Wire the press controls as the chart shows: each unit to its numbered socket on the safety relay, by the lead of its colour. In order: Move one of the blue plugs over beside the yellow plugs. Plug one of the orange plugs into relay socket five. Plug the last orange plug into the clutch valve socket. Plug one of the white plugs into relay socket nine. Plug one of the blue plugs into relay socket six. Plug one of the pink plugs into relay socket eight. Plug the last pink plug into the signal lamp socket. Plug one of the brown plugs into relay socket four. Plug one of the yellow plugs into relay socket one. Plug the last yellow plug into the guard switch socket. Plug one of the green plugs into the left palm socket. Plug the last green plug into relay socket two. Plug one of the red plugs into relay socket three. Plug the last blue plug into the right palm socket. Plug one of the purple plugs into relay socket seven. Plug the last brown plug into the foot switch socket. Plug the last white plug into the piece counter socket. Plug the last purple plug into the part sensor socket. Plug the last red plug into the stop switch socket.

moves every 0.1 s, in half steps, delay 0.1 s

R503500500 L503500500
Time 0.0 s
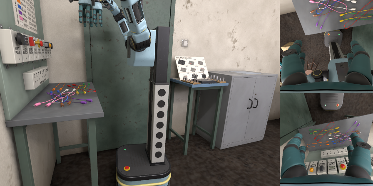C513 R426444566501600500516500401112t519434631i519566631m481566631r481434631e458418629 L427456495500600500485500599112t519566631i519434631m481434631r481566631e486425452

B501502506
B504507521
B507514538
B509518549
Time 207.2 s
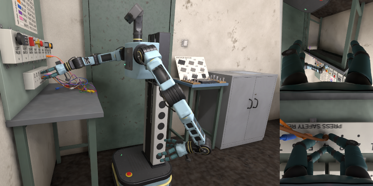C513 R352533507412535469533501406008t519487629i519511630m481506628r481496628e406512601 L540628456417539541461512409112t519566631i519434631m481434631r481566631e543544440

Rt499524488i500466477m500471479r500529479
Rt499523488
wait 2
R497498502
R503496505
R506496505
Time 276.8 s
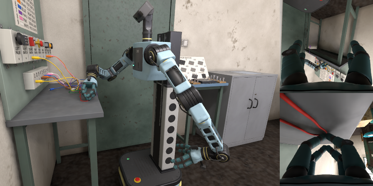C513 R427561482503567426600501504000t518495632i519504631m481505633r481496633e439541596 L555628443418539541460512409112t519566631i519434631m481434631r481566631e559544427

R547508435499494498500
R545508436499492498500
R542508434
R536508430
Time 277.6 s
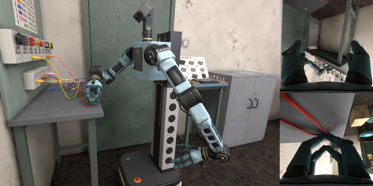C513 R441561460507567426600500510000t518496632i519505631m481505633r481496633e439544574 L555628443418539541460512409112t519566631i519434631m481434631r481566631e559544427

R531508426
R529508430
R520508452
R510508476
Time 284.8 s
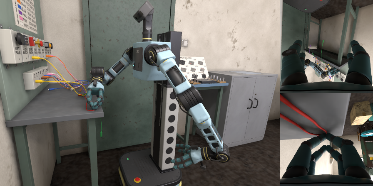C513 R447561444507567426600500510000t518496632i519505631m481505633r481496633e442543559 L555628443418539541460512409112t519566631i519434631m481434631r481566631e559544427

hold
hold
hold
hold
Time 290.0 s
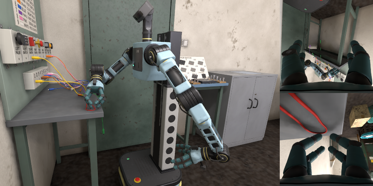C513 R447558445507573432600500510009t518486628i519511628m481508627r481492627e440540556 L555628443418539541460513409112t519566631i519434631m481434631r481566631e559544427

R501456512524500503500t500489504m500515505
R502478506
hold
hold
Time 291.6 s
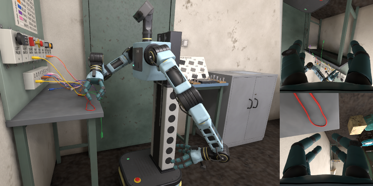C513 R447550446505583444600500510025t518479631i519520631m481521631r481479631e438532548 L555628443418539541460513409112t519566631i519434631m481434631r481566631e559543427

R501494502 L501494502
R501484502e500484497 L501484502e500486500
R501472502e500470497 L501472502e501474502
R500460503e502458499 L498460501e501462504
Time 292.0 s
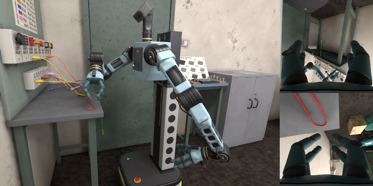C513 R447549446505583444600500510025t518479631i519520631m481521631r481479631e438531548 L555628443418539541460513409112t519566631i519434631m481434631r481566631e559543426

R501450504e502452499 L500450503e500452500
R501442504e500446497 L500442503e497444492
R502438503e499444496 L501438502e498440490
R501440502e499444496 L500440500e499442491
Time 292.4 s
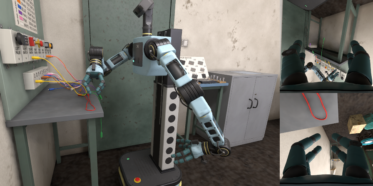C513 R447541447505583444600500510025t518479631i519520631m481521631r481479631e438523548 L555619443418539541460513409112t519566631i519434631m481434631r481566631e559534426

R501444502e499446496 L500444500e500446497
R501448502e500448497 L500446503e500450500
R501448502e500448497 L500446503e500450500
R501450502e500448497 L501450502e501452504
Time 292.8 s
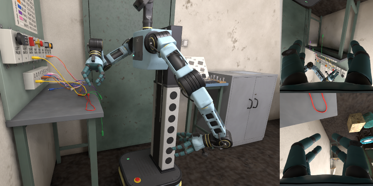C513 R447529446505583444600500510025t518479631i519520631m481521631r481479631e438511548 L555608443418539541460513409112t519566631i519434631m481434631r481566631e558522424

R502448503e500448497 L501450502e501452502
R501450504e500450497 L501450502e501452502
R501450504e502450499 L500452503e500452503
R500450503e500450497 L500450503e500452503
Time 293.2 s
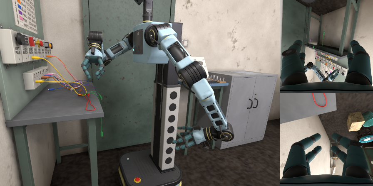C513 R447521446505583444600500510025t518479631i519520631m481521631r481479631e438504548 L555600443418539541460513409112t519566631i519434631m481434631r481566631e558515424

R501448502e500448497 L501448502e500450500
R501450502e500450497 L501448502e501452502
R502450503e500450497 L501450502e501452502
R502450503e500450497 L500450503e501452502
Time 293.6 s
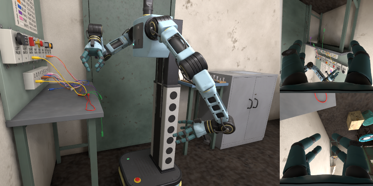C513 R446513446505583444600500510025t518479631i519520631m481521631r481479631e438496548 L555591443418539541460513409112t519566631i519434631m481434631r481566631e558506424

R502450503e500450497 L500450503e501452502
R502448503e500448497 L501448502e500450500
R501448502e500450497 L501448502e500452500
R500450503e500450497 L501450502e500452503
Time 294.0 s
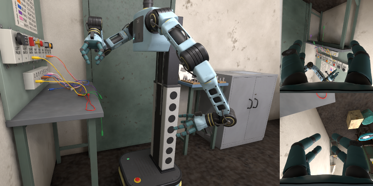C513 R447504446505583444600500510025t518479631i519520631m481521631r481479631e438487548 L555582443418539541460513409112t519566631i519434631m481434631r481566631e558497424

R500450503e502450499 L501452502e501452504
R502452503e502450499 L501452502e501454504
R502456503e502452499 L500456503e501458509
R502464503e503458500 L500464503e503466515
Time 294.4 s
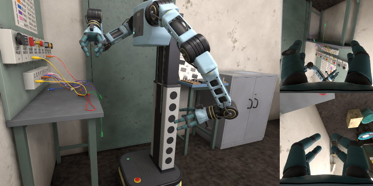C513 R447495446505583444600500510025t518479631i519520631m481521631r481479631e438478548 L555574443418539541460513409112t519566631i519434631m481434631r481566631e558489425

R501476504e503470500 L500476503e502476513
hold
L502494503
R501496502
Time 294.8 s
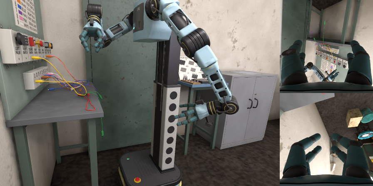C513 R447490446505583444600500510025t518479631i519520631m481521631r481479631e438472549 L555569443418539541460513409112t519566631i519434631m481434631r481566631e559484427

hold
L501498502
hold
hold
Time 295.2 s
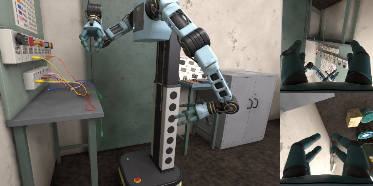C513 R447490446505583444600500510025t518479631i519520631m481521631r481479631e438472548 L555569443418539541460513409112t519566631i519434631m481434631r481566631e559484427

hold
hold
B499499503
B497496511
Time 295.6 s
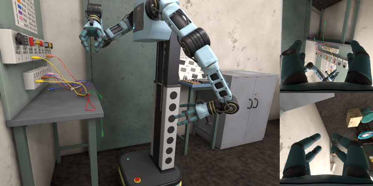C513 R447490446505583444600500510025t518479631i519520631m481521631r481479631e438472548 L555569443418539541460513409112t519566631i519434631m481434631r481566631e559484427

B494492523
B492488534
B490485544
B487482553
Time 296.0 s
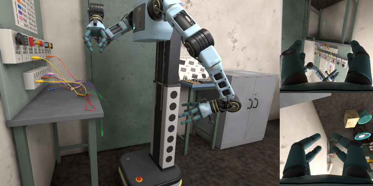C513 R453490445509583445599500516025t518479631i519520631m481521631r481479631e438472547 L562569448415539536466513407112t519566631i519434631m481434631r481566631e566484433

B485479561
B484477568
B483475572
B483474575
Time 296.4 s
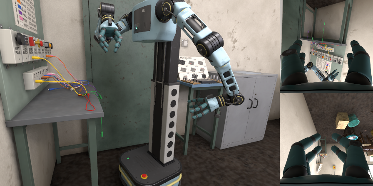C513 R472490444519583447594500534025t518479631i519520631m481521631r481479631e439472541 L579569467410539520484513402112t519566631i519434631m481434631r481566631e586484453

B483473577
B482473577
B482474574
B484476570
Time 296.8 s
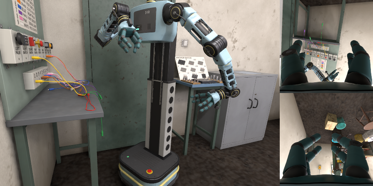C513 R496490448531583453584500555025t518479631i519520631m481521631r481479631e441472534 L594569495408539498507513401112t519566631i519434631m481434631r481566631e605484483

B485477565
B486480558
B488483549
R498500501 B491486540
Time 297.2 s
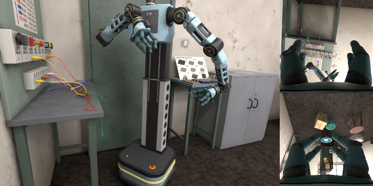C513 R516490456540583460571500571025t518479631i519521631m481521631r481479631e444472529 L602569522410539480527512405112t519566631i519434631m481434631r481566631e615484511

B493490530
B495494519
hold
hold
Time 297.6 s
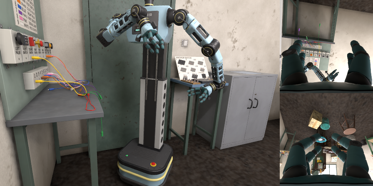C513 R524490461543583464564500577025t518479631i519521631m481521631r481479631e446472527 L604569535413539471536512408112t519566631i519434631m481434631r481566631e618484526

hold
hold
hold
hold
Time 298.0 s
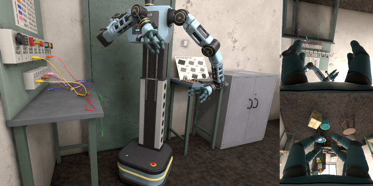C513 R524490460543583464564500577025t518479631i519521631m481521631r481479631e446472527 L604569534413539471536513408112t519566631i519434631m481434631r481566631e618484526

hold
hold
hold
Re491486494
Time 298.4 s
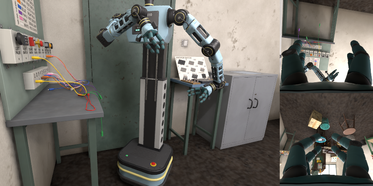C513 R524490461543583464564500577025t518479631i519521631m481521631r481479631e446472527 L604569535413539471536513408112t519566631i519434631m481434631r481566631e618484526

Re474462487
Re462440480
Re458424478
Re463416479
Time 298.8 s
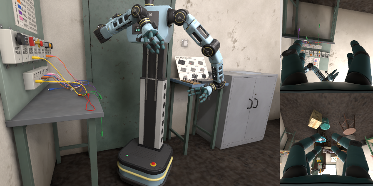C513 R524490461543583464564501577025t518479631i519521631m481521631r481479631e442467525 L604569535413539471536513408112t519566631i519434631m481434631r481566631e618484526

Re471424484
hold
hold
R498498504
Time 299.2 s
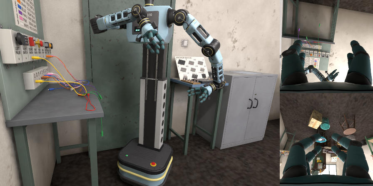C513 R524490461543583464564500577026t518479631i519521631m481521631r481479631e437455522 L604569535413539471536513408112t519566631i519434631m481434631r481566631e618484526

hold
hold
R493504507500504500500t500498500i500502500m500502500r500498500
R464526528504522502500t500488500i500512500m500512500r500488500
R430550550506544505500i500512500
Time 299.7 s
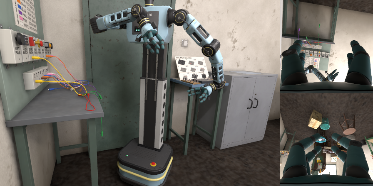C513 R524490461543583464564500577026t518479631i519521631m481521631r481479631e436454522 L604569535413539471536513408112t519566631i519434631m481434631r481566631e618484525

R405566567509558506500
R397572575508562504500
R395574577505564504500
R397576575504564502500
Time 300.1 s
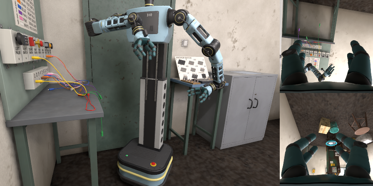C513 R509501470529585456584499554048t518467631i519532631m481532631r481468631e425459529 L604569535413539471536513408112t519566631i519434631m481434631r481566631e618484525

R397574575501564502500
R397574575497564500500
R396572578493564500500
R396572578491564501500
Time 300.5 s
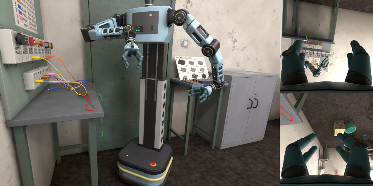C513 R491514483510586449598500518049t518467631i519533631m481533631r481467631e415467542 L604569535412539471536513408112t519566631i519434631m481434631r481566631e618484526

R397572580487564502500e468534584
R397574580485566503500
R398572582483566504500
R400574583483564507500
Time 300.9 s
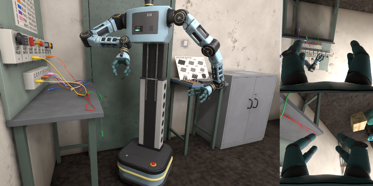C513 R470528498485581443597500474049t518467631i519533631m481533631r481467631e408474561 L604569535413539471536513408112t519566631i519434631m481434631r481566631e618484526

R403578581483564510500
R408584575482564513500
R429604560485560513500e532548529
R453624541488556514500e554560504
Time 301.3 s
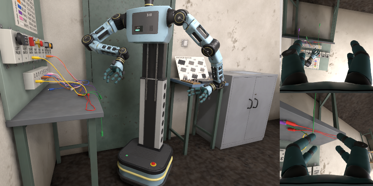C513 R454540510462574445582500443049t518467631i519533631m481533631r481467631e408479571 L604569535413539471536513408112t519566631i519434631m481434631r481566631e618484526

R477638523489550512500e577572487
R491644511491544511500e594574480
R499646506494542509500e607570478
R502646503495540506500e622564475
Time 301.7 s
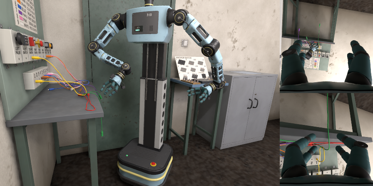C513 R447563515440567455560500420049t518467631i519533631m481533631r481467631e420491570 L604569535413539471536513408112t519566631i519434631m481434631r481566631e618484526

R502642503496538505500e632554473
R502634503496536505500e648542467
R501596504500526503500e622524472
R503550505500516500500e570510485
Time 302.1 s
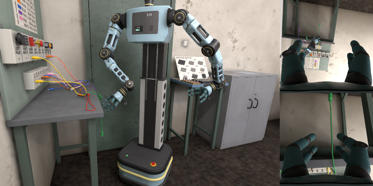C513 R447592516426561470537500407049t518467631i519533631m481533631r481467631e450502563 L604569535413539471536513408112t519566631i519434631m481434631r481566631e618484526

R501516504500506497500e522502497
R500504503
hold
Rt500502500i500498500m500498500r500502500
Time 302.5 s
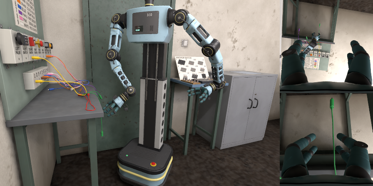C513 R447595516425561474533500406049t518467631i519533631m481533631r481467631e453502563 L604569535413539471536513408112t519566631i519434631m481434631r481566631e618484526

R498500490t500505500i500495500m500495500r500505500
R494500475
R489500466t500505500i500495500m500495500r500505500
R483500465t500504500i500496500m500495500r500505500
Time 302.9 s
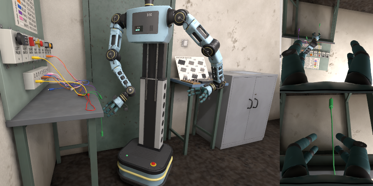C513 R447595514426561474533500406043t518471631i519530631m481530631r481470631e453502562 L604569535413539471536513408112t519566631i519434631m481434631r481566631e618484526

R475500471t500505500i500492499m500493499r500507499
R469500480t500501500i500499500m500499500r500501500
R466500487t500505499i500491498m500491498r500508498
R466498490t500499500i500501500m500501500r500499500
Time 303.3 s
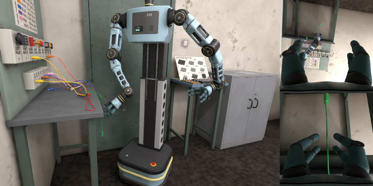C513 R443595509426562474533500406032t518476631i519524631m481524631r481476630e454501559 L604569535413539471536513408112t519566631i519434631m481434631r481566631e618484526

R474498491r500499501
R485500496m500504501
Rr500498501
hold
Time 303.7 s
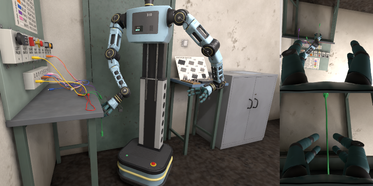C513 R439595507426562474533500406033t518475631i519524631m481524631r481475631e452501559 L604569535413539471536513408112t519566631i519434631m481434631r481566631e618484526

hold
R494500499t500504500i500496500m500495500r500505500
R488500496
Rt500504500r500505500
Rt500504500i500496500m500495500r500505500
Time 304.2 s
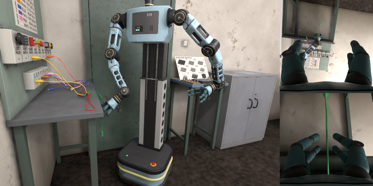C513 R438595507426562474533500406029t518477631i519522631m481522631r481478631e452500558 L604569535413539471536513408112t519566631i519434631m481434631r481566631e618484526

Rt500504500i500496500m500496500r500505500
Rt500504500i500496500m500496500r500505500
Rt500504500i500496500m500496500r500505500
Rt500504500i500496500m500496500r500505500
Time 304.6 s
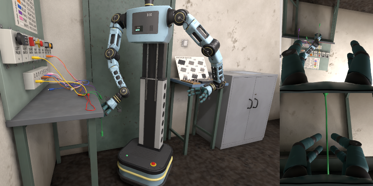C513 R437595507426562474533500406020t518482631i519518631m481517631r481483631e451500558 L604569535413539471536513408112t519566631i519434631m481434631r481566631e618484526

Rt500504500i500496500m500496500r500505500
R501498502t500504500i500496500m500496500r500505500
R512488506t500504500i500496500m500496500r500505500
R525476512t500504500i500496500m500496500r500505500
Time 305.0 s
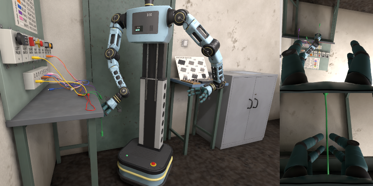C513 R437595507426562474533500406011t518487631i519514631m481513631r481489631e451500558 L604569535413539471536513408112t519566631i519434631m481434631r481566631e618484526

R533466516t500504500i500496500m500496500r500505500
R535456515t500504500i500496500m500496500r500505500
R524436510t500504500i500496500m500496500r500503500e449492511
R512412506t500504500i500499500m500501500r500505500e434484510
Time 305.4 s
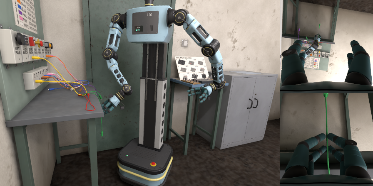C513 R443590509426562474533500406002t518491631i519509631m481509631r481494631e447500561 L604569535412539471536513408112t519566631i519434631m481434631r481566631e618484526

R500398503t500504500i500502500r500506499e426478510
R496392501t500505500i500502500e433476508
R493390500t500505500r500504499e441474507
R493390500t500504498i500493497m500492497r500508496e447474505
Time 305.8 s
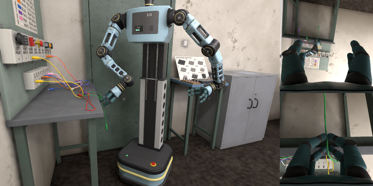C513 R444573509427562473534500406000t518496631i519510631m481511631r481497632e434497563 L604569535412539471536513408112t519566631i519434631m481434631r481566631e618484526

R492388499t500513492i500477488m500476488r500523486e453474503
R492390499t500521485i500464477m500464477r500534474e458474500
R493390500t500524483i500462473m500461472r500537469e463474497
R496392498e475484506
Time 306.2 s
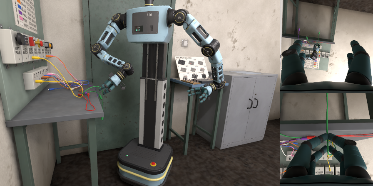C513 R443554509427563473534500406000t518498630i519508630m481509631r481499631e425492564 L604569535412539471536513408112t519566631i519434631m481434631r481566631e618484526

R496402498500500503500e511524551
R496414498e541548579
R491422501e559554583
R488416496e566546566
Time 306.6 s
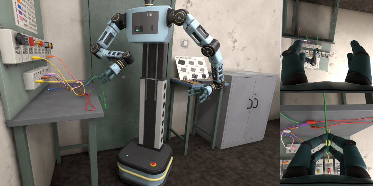C513 R443534508427563473534500406000t518499630i519508630m481509631r481499631e427496575 L604569535413539471536513408112t519566631i519434631m481434631r481566631e618484526

R484408487e572538542
R474420467e566530514
R468440447498502504500e560522487
R464466432e555516471
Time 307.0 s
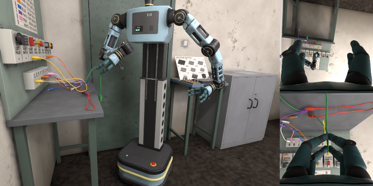C513 R440520504427563474534500406000t518499630i519508630m481509631r481499631e438502579 L604569535413539471536513408112t519566631i519434631m481434631r481566631e618484526

R463484423e555512464
R463494421e549506458
R463498421e531498451
R465500422
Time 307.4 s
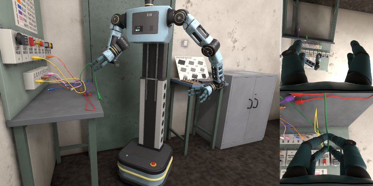C513 R435517492426562474533500406000t518499630i519508630m481509631r481499631e445504573 L604569535413539471536513408112t519566631i519434631m481434631r481566631e618484526

R463500421
R465500419
R465500419
R465500419
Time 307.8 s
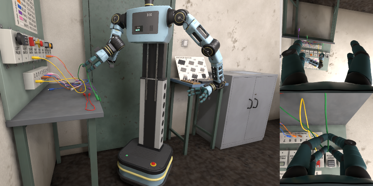C513 R428517478426562475533500406000t518499630i519508630m481509631r481499631e447501563 L604569535413539471536513408112t519566631i519434631m481434631r481566631e618484526

R465500419
R463498421
R463498421
R465498419
